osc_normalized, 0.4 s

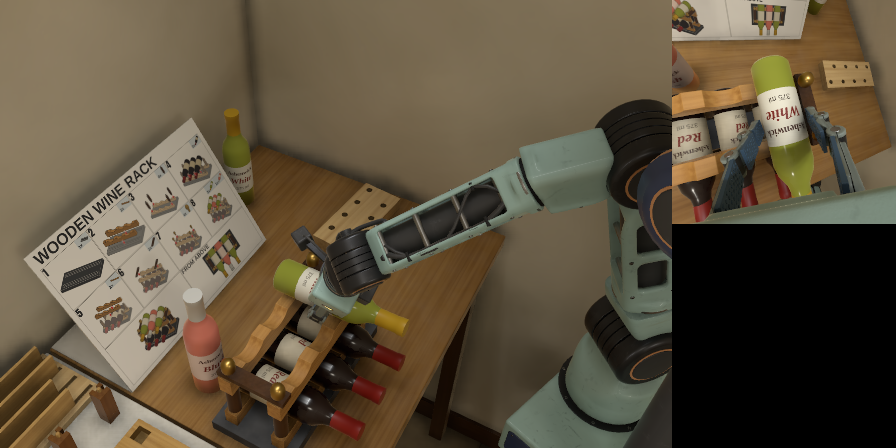R 422 248 175, 49 -23 -84, 31 -86 41, 67. Base. Camera -145 724 1070, 53 -47 -71, -65 -76 0

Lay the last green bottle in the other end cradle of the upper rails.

[-0.022, 0.012, 0.026, 0.000, 0.000, 0.000, 0.00, 0.000, 0.000, 0.000]
